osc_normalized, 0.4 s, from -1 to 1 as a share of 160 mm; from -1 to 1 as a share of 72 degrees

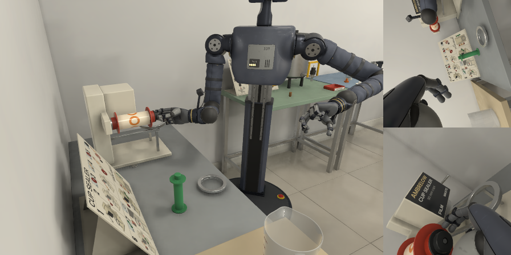R 487 -387 240, 67 -74 0, -73 -67 -15, 46, tips 15 17 124, 24 77 125, 6 78 125, -10 41 60, -22 40 54. L 498 240 246, 94 -3 -35, -2 99 -12, 58, tips 15 -10 124, 24 -83 125, 7 -83 125, -10 -40 66, -21 -39 59. Base. Camera 1432 78 634, -87 -29 -40, -30 95 -2

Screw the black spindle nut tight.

[0.002, -0.004, 0.001, -0.126, 0.136, 0.000, 0.03, 0.000, 0.000, 0.000, 0.000, 0.000, 0.000, 0.001, -0.006, 0.000, 0.000, 0.006, 0.024, -0.004, 0.001, 0.006, 0.000, 0.000, 0.000, 0.000, 0.000, 0.000, -0.23, 0.000, 0.000, 0.000, 0.000, 0.000, 0.000, 0.000, 0.000, 0.000, 0.000, 0.000, 0.000, 0.000, 0.000, 0.000, 0.000, 0.000, 0.000]
